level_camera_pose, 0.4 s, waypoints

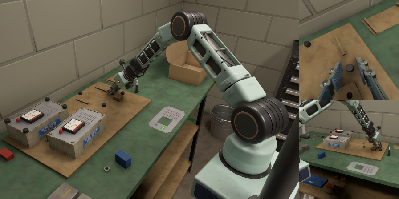R -160 654 1108, -48 75 44, 68 0 73, 38. Base. Camera 691, 3 53 84, 100 -5 0
R460664527452575544568500573038 B500500500

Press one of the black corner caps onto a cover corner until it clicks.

R460664527451576544567500574001 B500501500
